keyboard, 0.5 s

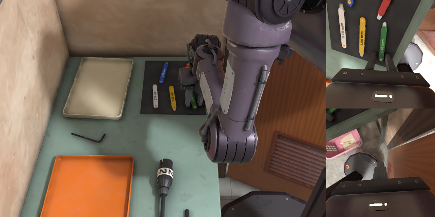R 299 832 937, -26 96 9, 31 0 95, 0. L 71 877 838, -12 99 -2, 98 12 18, 28. Base. Camera 895, -2 73 68, 100 3 0

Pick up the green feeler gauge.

L> a1 f4
